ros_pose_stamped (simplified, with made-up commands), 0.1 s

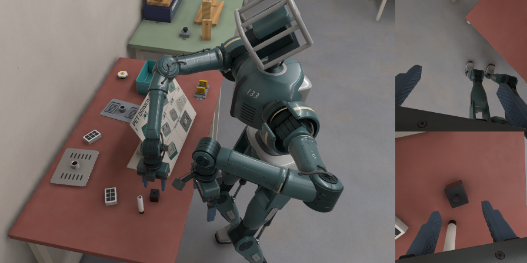R 477 51 92, 0 0 -100, -85 52 0, 58. L 393 341 341, 0 0 -100, 0 -100 0, 110. Base. Camera 649 959 1268, -25 -67 -70, -95 32 3
right_pose: {position: {x: 0.4768, y: 0.0510, z: 0.0921}, orientation: {x: 0.489, y: -0.872, z: -0.001, w: 0.001}}
right_gripper: {position: 0.0584}
left_pose: {position: {x: 0.3926, y: 0.3406, z: 0.3412}, orientation: {x: 1.000, y: 0.001, z: 0.000, w: 0.001}}
left_gripper: {position: 0.1100}
base: {forward: 0.0000, left: 0.0000, turn_left: 0.000}

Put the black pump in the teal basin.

right_pose: {position: {x: 0.4792, y: 0.0443, z: 0.0674}, orientation: {x: 0.533, y: -0.846, z: -0.006, w: 0.000}}
left_pose: {position: {x: 0.3927, y: 0.3406, z: 0.3412}, orientation: {x: 1.000, y: 0.001, z: 0.000, w: 0.001}}
base: {forward: -0.0002, left: 0.0000, turn_left: 0.000}
